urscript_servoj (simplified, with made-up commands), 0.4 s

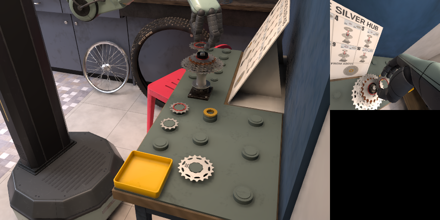R joints -17 27 99 -27 -98 36, 686 108 193, -2 -2 -100, 87 -49 -1, 42, tips 20 26 148, 31 83 149, 8 90 149, -14 52 68. Torso joints 697. Camera 1033 -659 530, -44 69 -57, 85 52 -3
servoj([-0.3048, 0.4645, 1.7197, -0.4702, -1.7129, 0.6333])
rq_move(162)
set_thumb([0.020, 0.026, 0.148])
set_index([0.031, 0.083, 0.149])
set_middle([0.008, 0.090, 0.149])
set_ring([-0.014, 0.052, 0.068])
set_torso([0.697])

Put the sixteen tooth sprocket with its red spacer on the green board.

servoj([-0.0949, 0.4150, 1.8073, -0.2434, -1.6252, 0.2868])
rq_move(194)
set_thumb([0.020, 0.037, 0.146])
set_index([0.030, 0.079, 0.148])
set_middle([0.008, 0.084, 0.147])
set_ring([-0.014, 0.052, 0.069])
